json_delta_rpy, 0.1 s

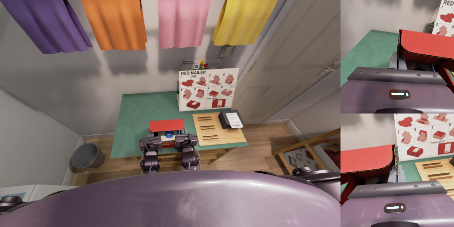R 425 -109 984, 96 -3 -29, -4 -100 -2, 3. L 423 81 982, 96 5 -29, 6 -100 3, 3. Base. Head -5 56. Camera 123 -6 1587, 56 -5 -83, -9 -100 0

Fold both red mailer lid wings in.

{"right": {"position": {"x": -3.8, "y": 0.0, "z": -3.5}, "rotation": {"roll": 0.0, "pitch": -2.8, "yaw": 0.0}, "grip": 0.04}, "left": {"position": {"x": -3.9, "y": 0.9, "z": -3.7}, "rotation": {"roll": 0.0, "pitch": -2.7, "yaw": 0.0}, "grip": 0.04}}
